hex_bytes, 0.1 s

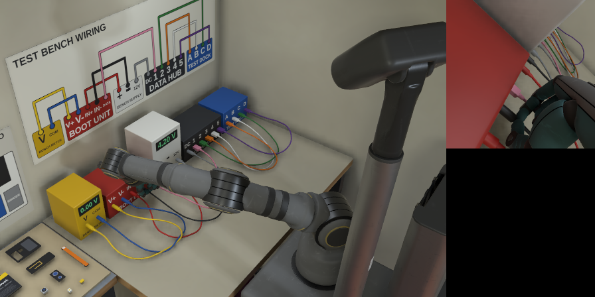R -193 961 1046, -4 100 4, 67 0 74, 0, tips 14 34 90, 16 45 91, 6 37 53. Base. Camera 995, 1 61 80, 100 -2 0

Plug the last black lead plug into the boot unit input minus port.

81A7FA7FE800800800FFF800800800800800800800800800800800800
